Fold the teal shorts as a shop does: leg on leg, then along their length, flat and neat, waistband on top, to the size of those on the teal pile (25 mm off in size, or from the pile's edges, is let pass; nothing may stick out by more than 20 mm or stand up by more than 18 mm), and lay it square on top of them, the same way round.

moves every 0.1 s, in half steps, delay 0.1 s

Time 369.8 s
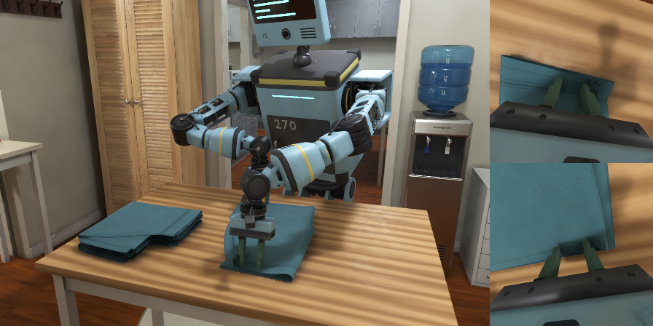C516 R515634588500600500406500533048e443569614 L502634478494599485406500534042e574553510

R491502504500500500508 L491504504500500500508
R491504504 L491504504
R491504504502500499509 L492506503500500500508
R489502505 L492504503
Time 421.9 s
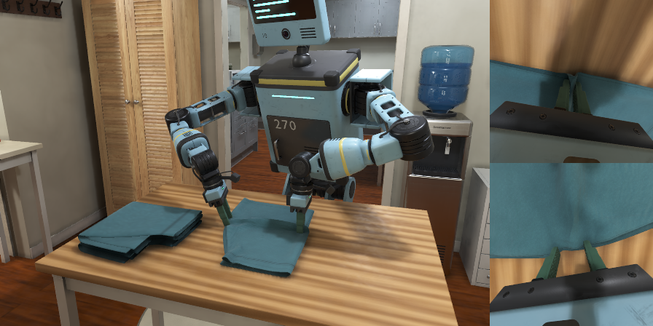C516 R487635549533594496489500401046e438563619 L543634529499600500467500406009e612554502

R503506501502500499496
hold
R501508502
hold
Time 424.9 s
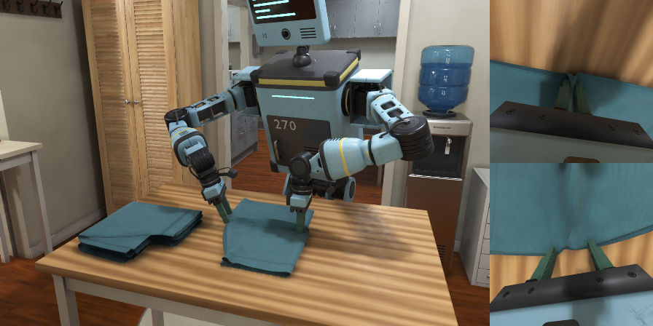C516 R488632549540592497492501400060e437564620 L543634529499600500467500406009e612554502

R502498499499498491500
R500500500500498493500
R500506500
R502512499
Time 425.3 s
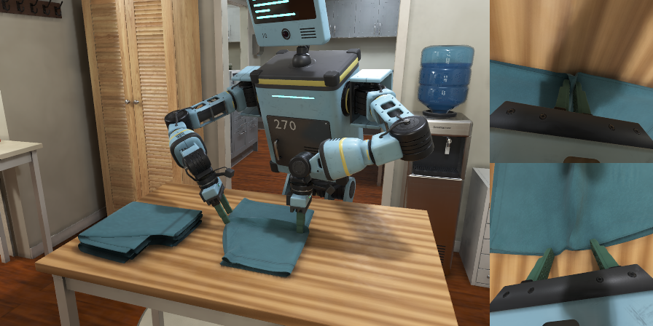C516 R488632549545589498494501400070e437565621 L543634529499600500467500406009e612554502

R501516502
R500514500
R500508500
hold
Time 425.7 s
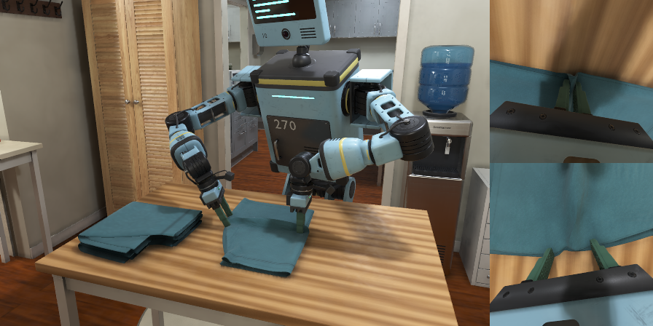C516 R488634549545589498494501400070e438566621 L543634529499600500467500406009e612554502

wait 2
R502504499500500500500
R502506499
R503506501500500500500
R503508501
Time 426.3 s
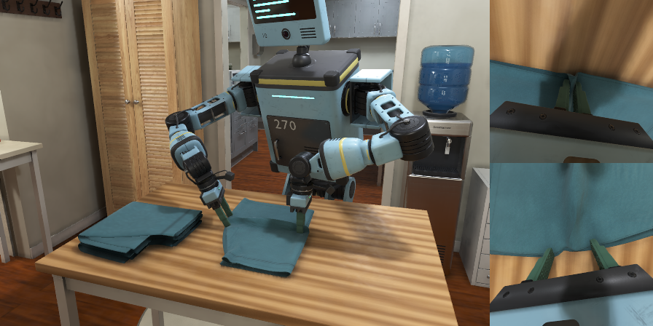C516 R488634549545589498494500400069e438567621 L543634529499600500467500406009e612554502

hold
R501506502502500499496
hold
R503508501501500502496
hold
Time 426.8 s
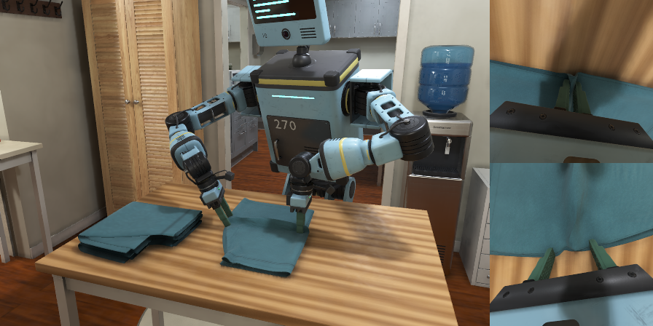C516 R488634549545589497494500400066e438567622 L543634529499600500467500406009e612554502

hold
R501508502502500499500
hold
hold
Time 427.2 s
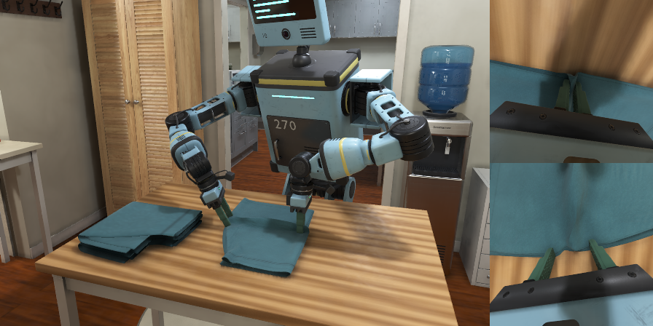C516 R488634549545589497494499400065e438567622 L543634529499600500467500406009e612554502

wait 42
R503510501503500501495
hold
R501508502502498499497
R500508504502498499490
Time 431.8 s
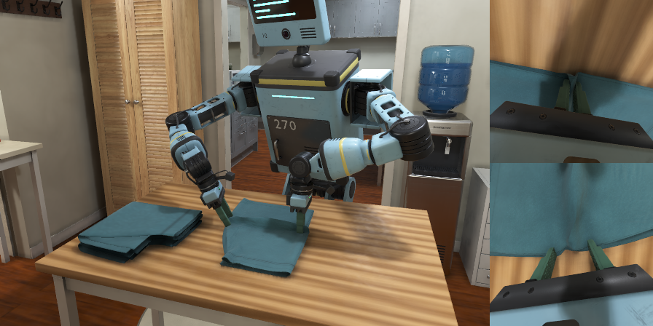C516 R488634549545589497494500400058e438567621 L543634529499600500467500406009e612554502

R500508504503500501497
hold
R501510502
R501510502
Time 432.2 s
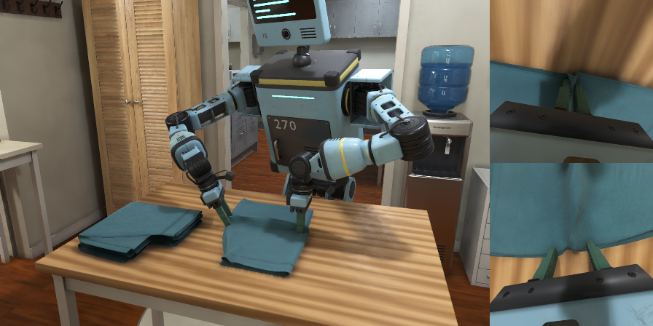C516 R488634549545589497494500400054e438567621 L543634529499600500467500406009e612554502

R501510502500500500496
R501508502
R499508503503500501497
hold
R501510502503500501497
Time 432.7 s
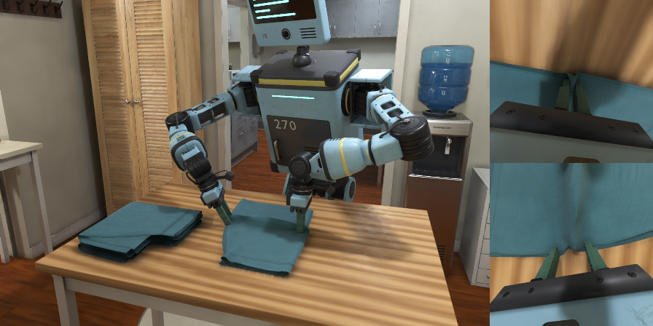C516 R488634549545589497494500400048e438567622 L543634529499600500467500406009e612554502

hold
hold
R499508503
hold
R499510503
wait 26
R499508503
hold
R499510503
hold
hold
hold
hold
hold
hold
hold
hold
hold
hold
hold
hold
hold
hold
hold
R499510503501500502495
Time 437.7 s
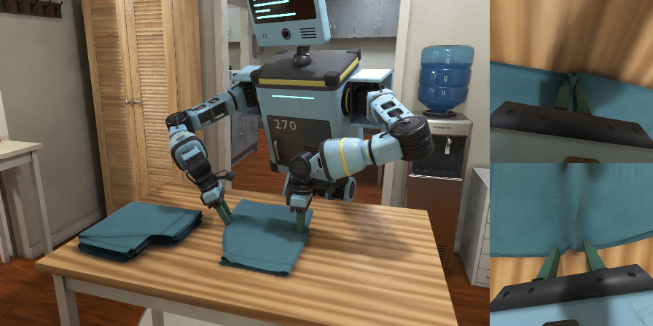C516 R488634549546589497494500400045e438567621 L543634529499600500467500406009e612554502

hold
R499510503503500501497
hold
R499510503503500501497
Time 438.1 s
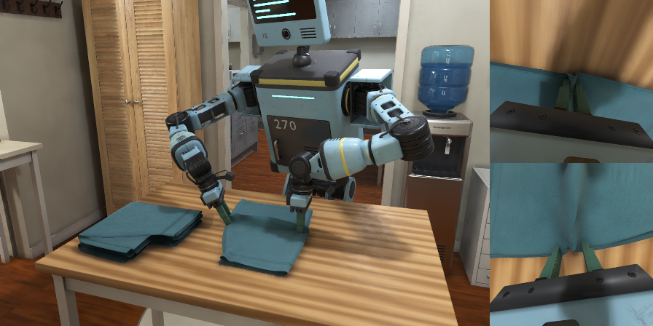C516 R488634549545589497494500400038e438567621 L543634529499600500467500406009e612554502

hold
R500508504501500502497
hold
R499510503502500499497
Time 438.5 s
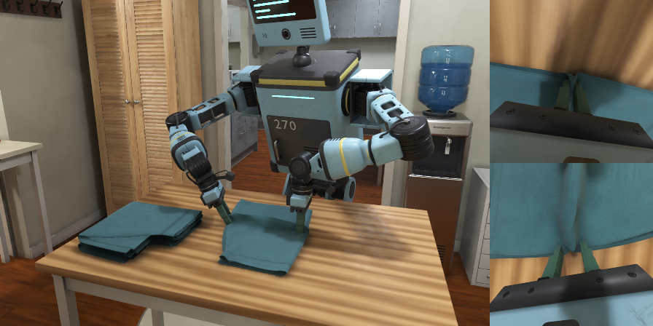C516 R488634549545589497494499400033e438567621 L543634529499600500467500406009e612554502

hold
hold
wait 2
R499510503502500506496
R499510503503500515500
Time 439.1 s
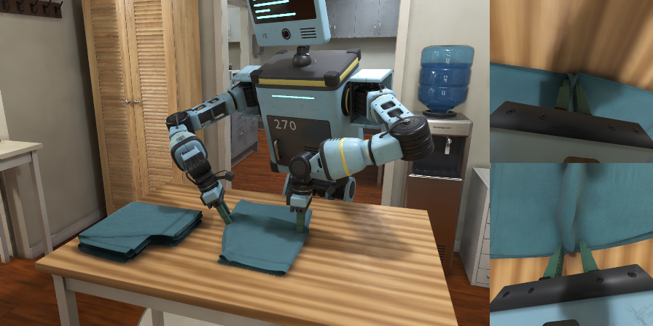C516 R488634549546589497494500400030e438567622 L543634529499600500467500406009e612554502

R499510503504502521496
R501508502505504523500
R501508502504506524495
R499506503504508524500 L503504501
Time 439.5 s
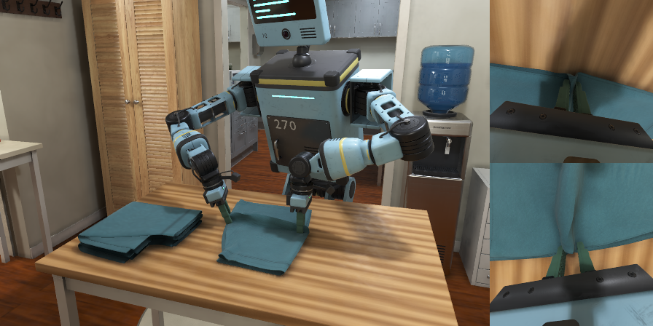C516 R489635549534594498493500400023e438565619 L543634529499600500467500406009e612554502

R499506503504508524497
R500506500504506524500
R500506500505506523497 L502506499
R503506501505508518500
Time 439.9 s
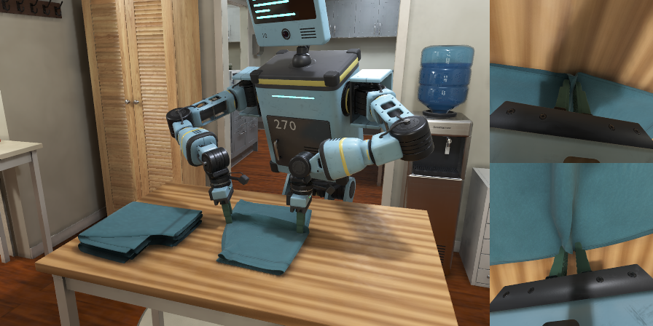C516 R489635549517598498488500401015e440562614 L543634529499600500467500406009e612554502

R501508502503506512493
R499506503502502506493
hold
hold
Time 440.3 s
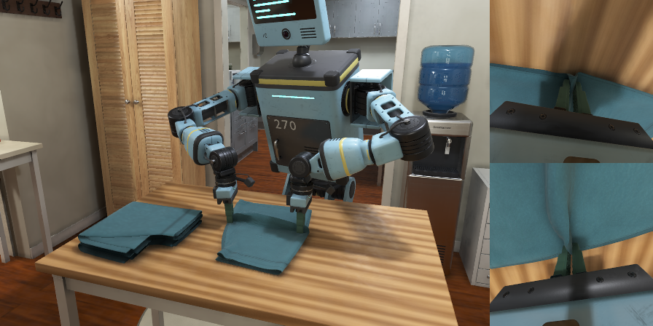C516 R489635549508600499484500401005e442561611 L543634529499600500467500406009e612554502

hold
R498508501503502501490
hold
R498506501501500502500
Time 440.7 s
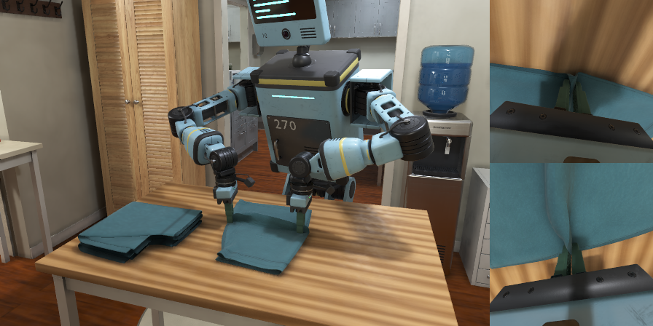C516 R489635549508600499483501401005e442561611 L543634529499600500467500406009e612554502

hold
hold
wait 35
R498498501 L503496501
R498490501 L503486501
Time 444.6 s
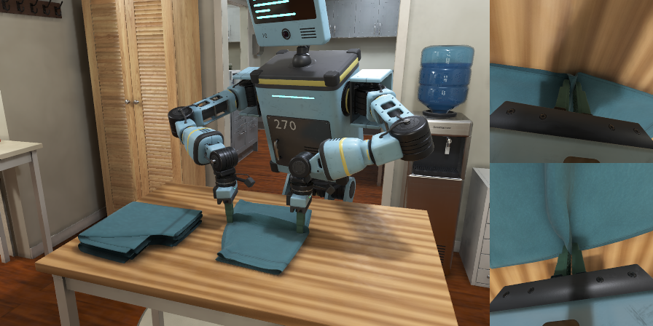C516 R489635549508600499483500401005e442561611 L543634529499600500467500406009e612554502

R498482501 L500478500
R498476501 L500474500
R500472500 L500470500497500499500
R500470500498502501500 L500466500
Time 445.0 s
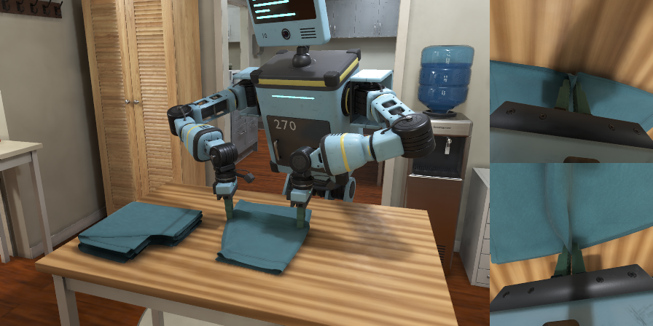C516 R489630549508600499483500401004e441559611 L543629529499600500467500406009e613552502

R500466500497502502500 L500462500497498502500
R500462500497502502500 L500460500497498502500
R499458498495504503500 L500456500496500500500
R499458498495504503500 L500454500496500500500
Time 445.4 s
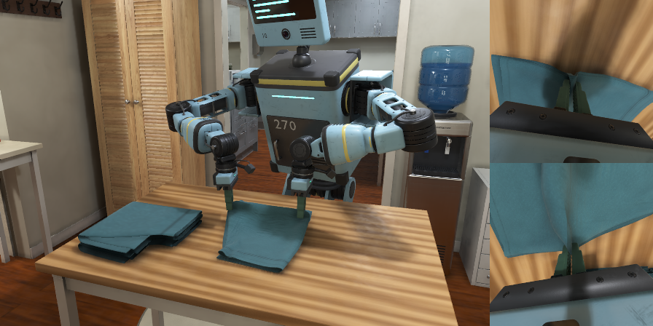C516 R489622549506600496481498402004e440555612 L543621529498600497468497405009e614549501

R499454498495502503500 L500452500496500500500e501468497
R501450497495502503500 L500450500494500502500
R501450497495504503500e494468502 L500446500494500502500
R499448498497504502500e494466502 L500444500496500500500
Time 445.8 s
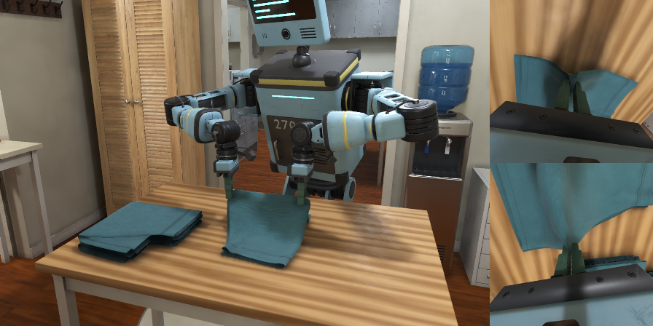C516 R489612548503600492479493402004e438550612 L543610529497600493468492406009e614542501

R499446498495504503500e495468503 L499444498496500500500
R501446497495504503500 L499444498494500502500
R501444497495504503500 L499442498494500502500
R499446498495504503500 L500444500494500502500
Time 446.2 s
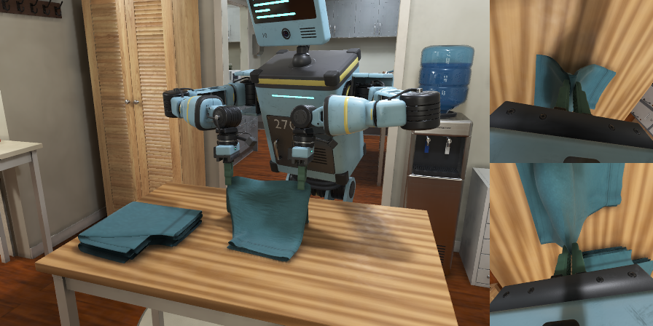C516 R488600548501599489476489403004e437543613 L543597529496599489468488406008e615536501

R499446498495504503500 L500444500494500502500
R501446497494504502500 L500444500496500500500
R501446497494504502500 L500446500496500500500
R499448498495504503500 L499446498494500502500
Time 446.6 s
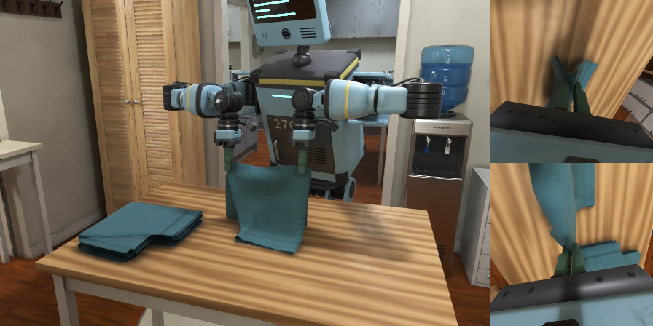C516 R488588547498599484473484405004e437537613 L543585529495599485468484407008e615529501

R499450498495504503500e501466502 L498450501494500502500e499466506
R499452498495504503500 L500452500496498500500
R500456500495504503500 L500456500496498500500
R500460500495502503500 L500460500496500500500
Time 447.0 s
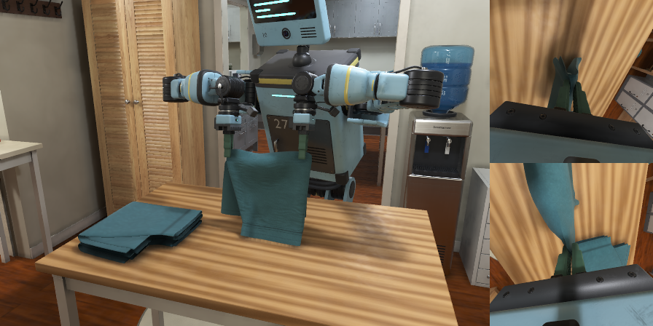C516 R488577547495598481471480406004e437530613 L543574529494598481469480407008e615522502

R499460498495502503500 L499462498494500502500
R499464498497504502500 L499464498
R502468499497504502500 L500466500497500502500
R502472499497502502500 L500470500497500502500
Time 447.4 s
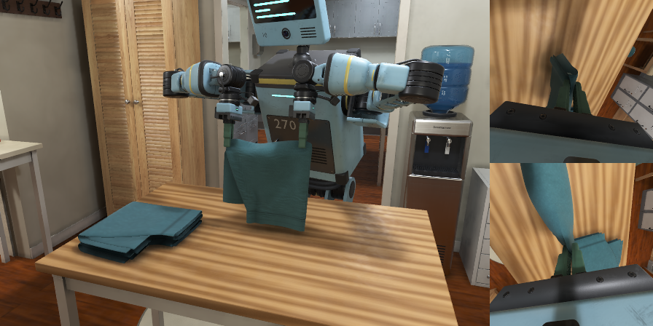C516 R488569547493597478469477408004e438526613 L543565528493597478469476408008e614518503

R500476500497502502500 L500476500496500500500
R498480501497502502500 L500480500
R500488500 L500488500
hold
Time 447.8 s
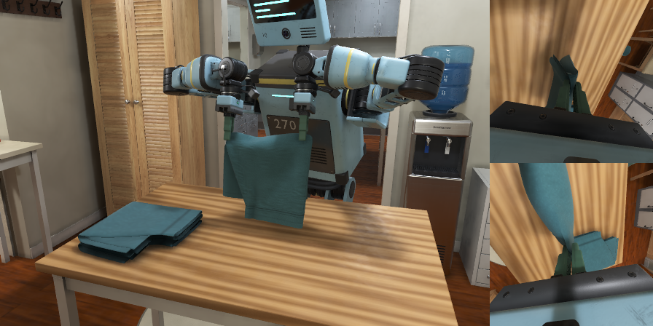C516 R488564547491597476468474409004e438523614 L543560528492597475469474409008e614515504

hold
hold
hold
hold
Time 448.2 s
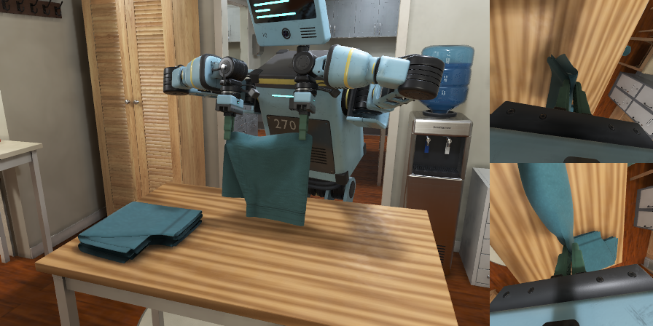C516 R488564547491597476468475409004e438523613 L543560528492597475469474409008e614515504

hold
hold
hold
hold
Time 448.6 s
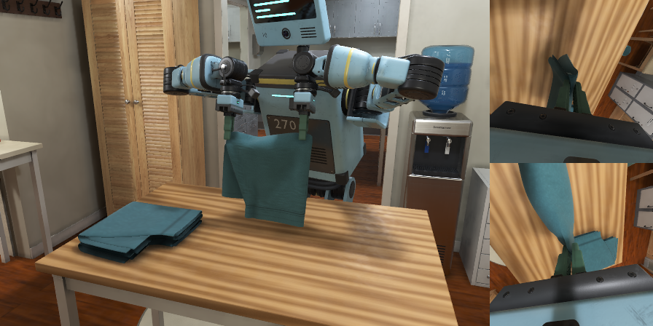C516 R488564547491597476468475409004e438523613 L543560528492597475469474409008e614515504

hold
hold
hold
hold
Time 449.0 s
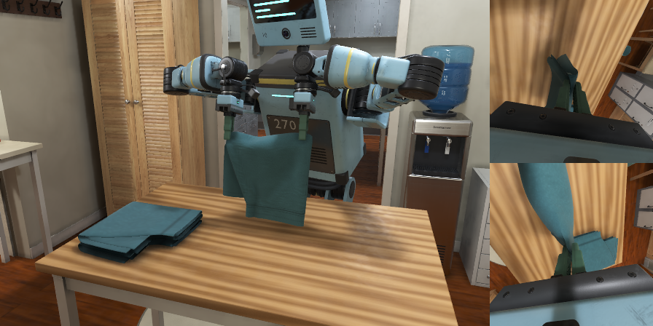C516 R488564547491597476468475409004e438523613 L543560528492597475469474409008e614515504

hold
hold
hold
hold
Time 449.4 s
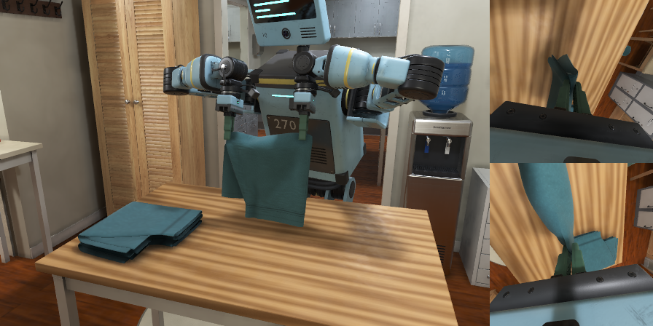C516 R488564547491597476468475409004e438523613 L543560528492597475469474409008e614515504

hold
hold
hold
hold
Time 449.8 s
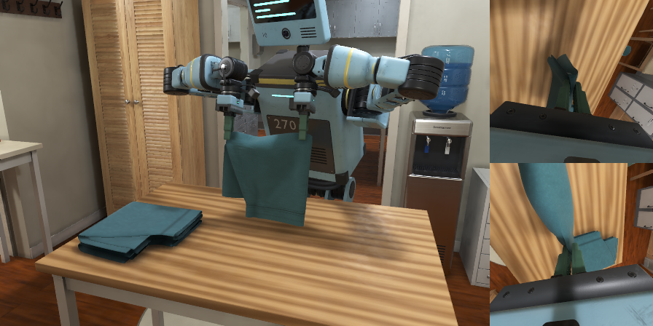C516 R488564547491597476468475409004e438523613 L543560528492597475469474409008e614515504

hold
hold
hold
hold
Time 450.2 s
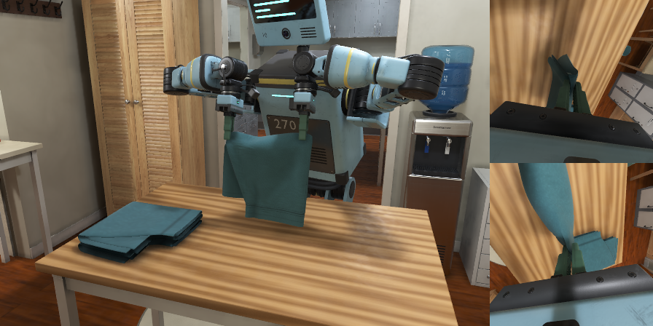C516 R488564547491597476468475409004e438523613 L543560528492597475469474409008e614515504

hold
hold
hold
hold
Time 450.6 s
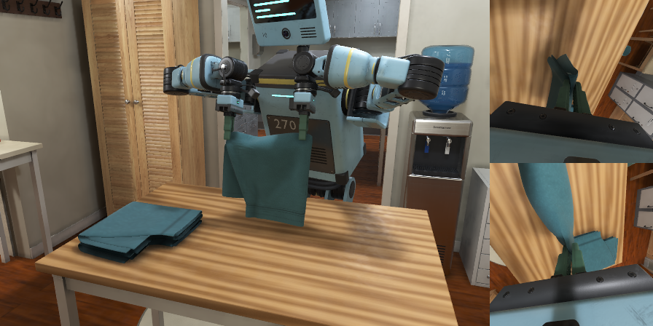C516 R488564547491597476468475409004e438523613 L543560528492597475469474409008e614515504

hold
hold
hold
hold
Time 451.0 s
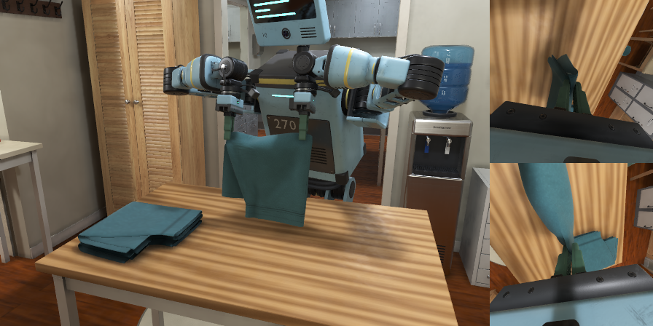C516 R488564547491597476468475409004e438523613 L543560528492597475469474409008e614515504

hold
hold
hold
hold
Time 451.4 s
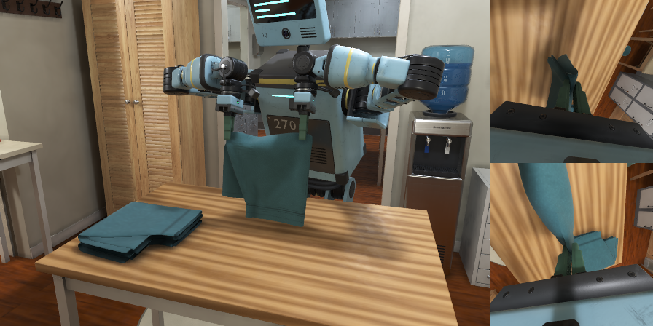C516 R488564547491597476468475409004e438523613 L543560528492597475469474409008e614515504

hold
hold
hold
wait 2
R494494494497500499500 L494494494498500501500
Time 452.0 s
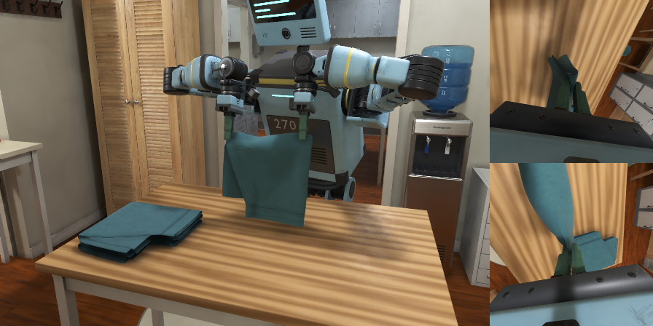C516 R488564547491597476468475409004e438523613 L543560528492597475469474409008e614515504

R487490487496502500500 L489490486495502503500
R483488480494502502500 L484488482494502502500
R480488477493502504500 L480488477494502502500e491490501
R477488475493502504500 L475488473492502503500e492488503
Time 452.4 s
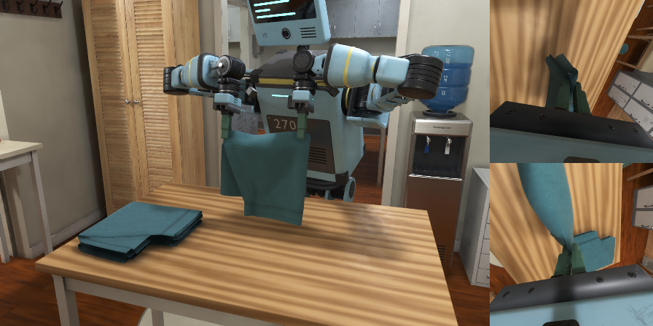C516 R486562544491596474468472409004e438523614 L540559526491596473468472409008e613515504

R473488472492500503500e499490506 L473488470493502504500
R466486470491502504500 L467486467493500504500
R461486466491502504500 L462488463492500503500
R458490461492502503500 L457490459492502503500
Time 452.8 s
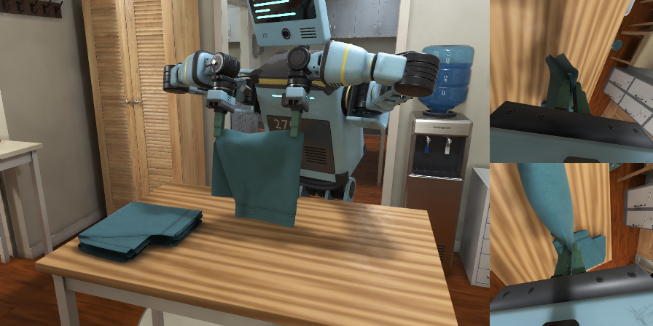C516 R480560538488594469468466412004e438521614 L534556519488594469468467411008e611513504

R454490458491502504500 L455490455491502504500
R450492456491502504500 L450490452491502504500
R446492454491502504500 L446492449491502504500
R445492452489502505500 L445492448489502505500
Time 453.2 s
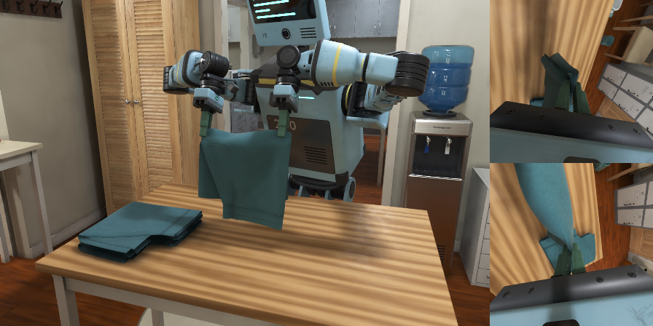C516 R470558529485592463467461414004e438522614 L524554510486592463468461414008e605513505

R444492450489502505500 L442494447489504505500
R441494450491502504500e506500491 L441494445491504504500e463498505
R441496450491502504500 L440496444491502504500e462498508
R441496450489502505500 L441494445489502505500e462502508
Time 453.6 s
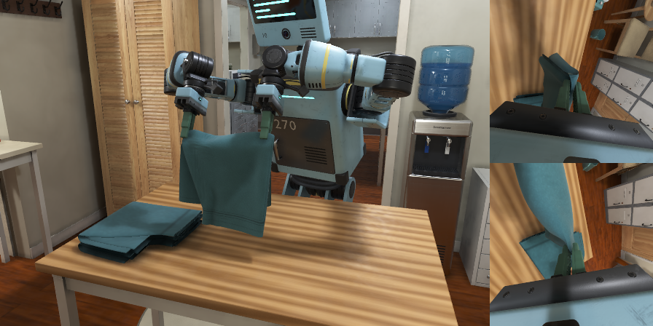C516 R458556517483589458467454417004e439523612 L511553498483589457467454417008e596514505

R444496450488502503500 L442498447489502505500e460504509
R446498454489502502500 L445498448489502505500
R449498454491502504500 L447498451491502504500
R453500457490504507500 L451500453492502505500
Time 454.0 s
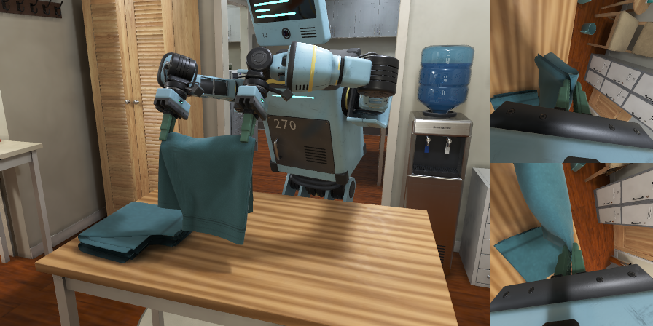C516 R445556506480585451467448421004e442525608 L498553486480585451468447421008e587514507

R457500459491502504500 L456500457492502505500
R462500463491502504500 L462498460491502504500
R466500465491502504500 L464498463492502503500
R471500469492502503500 L468500468492502503500
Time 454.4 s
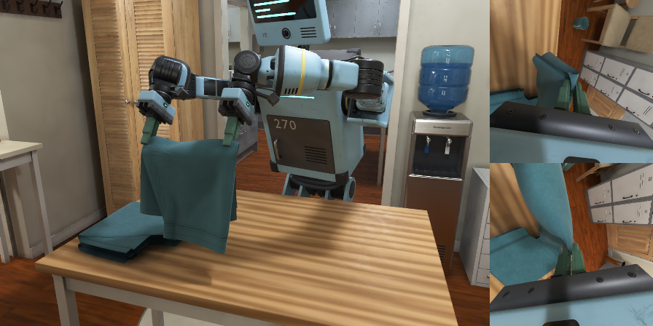C516 R435556497477581447468442425004e446527603 L489553476477581447468442425008e578516510

R473500472494502502500 L473500472493502504500
R478500476495502503500 L479500475493502504500
R484500482495502503500 L484498479495502503500
R491500489 L491500489
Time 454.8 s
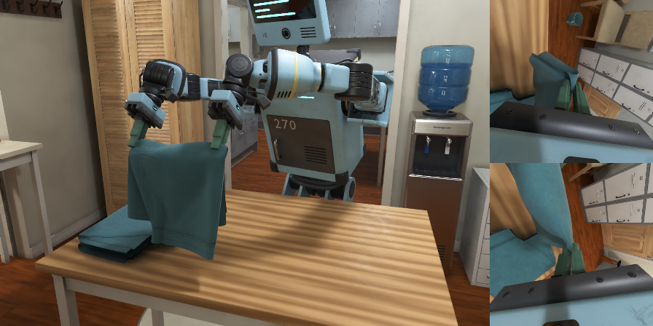C516 R429556491475579444468438428004e450528598 L482553470475578443468438428008e573518512

hold
R500498500498500501500
hold
hold
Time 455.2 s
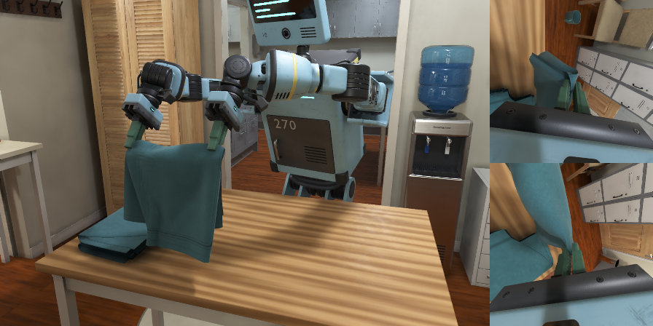C516 R428556489475578442468437429004e451528597 L481554468474578443468437429008e572519512

hold
hold
hold
hold
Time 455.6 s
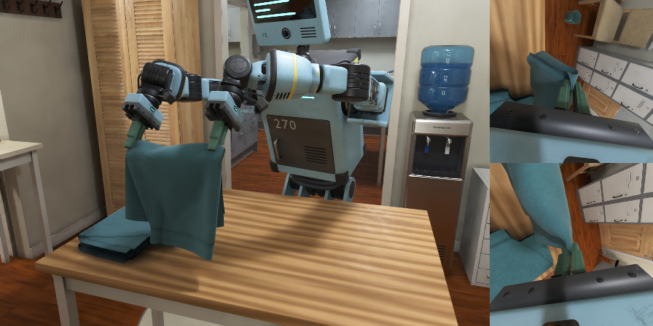C516 R428556489474578442468437429004e451528597 L481554468474578443468437429008e572519512

B500499501
B499498501
L500498500 B498496502
B498494504
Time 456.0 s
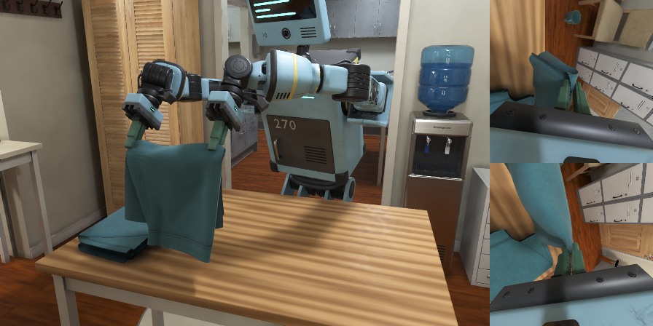C516 R428556489475578442468437429004e451528597 L481554468474578443468437429008e572519513

B498492505
B497490506
B496488507
B496487508
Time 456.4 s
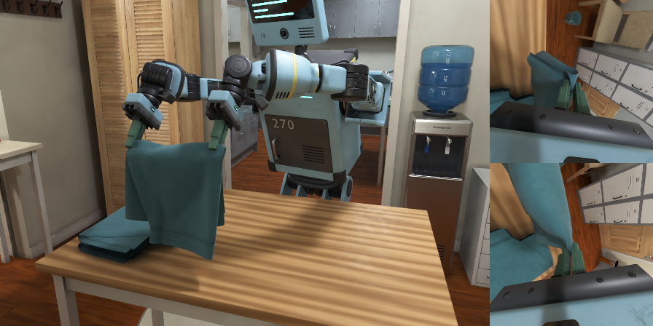C516 R428556490475578442469437429004e449528598 L482554470475578443469437428008e571519516

B495486509
B495484510
B495482511
B494480512
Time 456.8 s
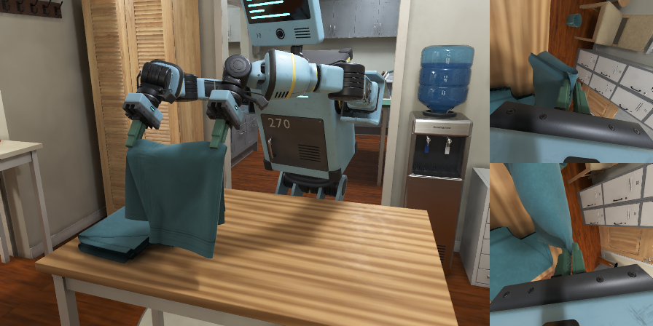C516 R428556492477578441471437428004e446528600 L482553473476578442471437428008e571519521

B493479513
B493478514
B493476515
B492474516
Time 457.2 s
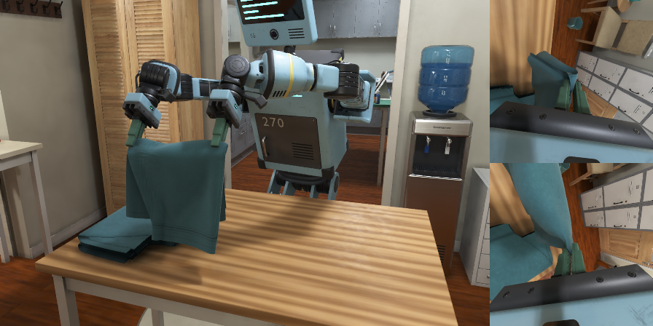C516 R428556494479578440474437427004e442528603 L482553478479578441474437427008e569519529

B491473517
B491472517
B491471518
B491469519
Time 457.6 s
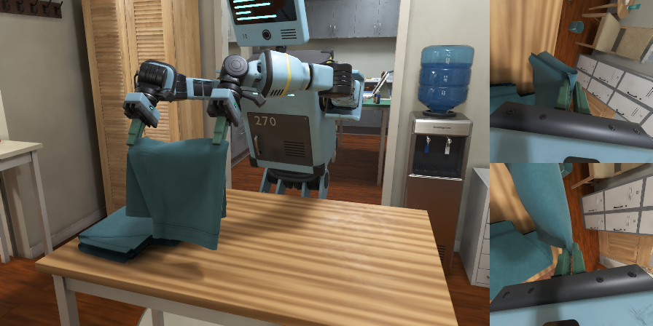C516 R427556497482578439478437426004e436528607 L483553483482578440478437425008e567519539

B491468520
B490467520
B489467521
B489465522
